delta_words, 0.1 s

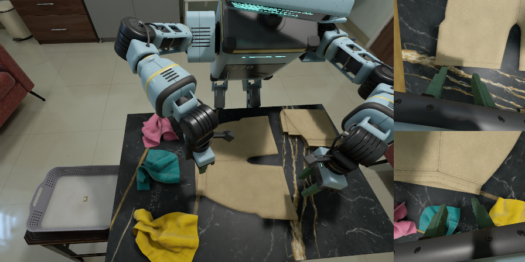R 11 591 299, 1 100 0, 41 0 -91, 46. L 338 607 235, -24 97 -8, 14 11 98, 46. Base. Camera 1471, 1 81 58, 100 -1 0

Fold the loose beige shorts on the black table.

R right 3 down 15 near 17 cw 6 L left 7 down 14 near 19 tipaway 1 ccw 8 tipleft 2
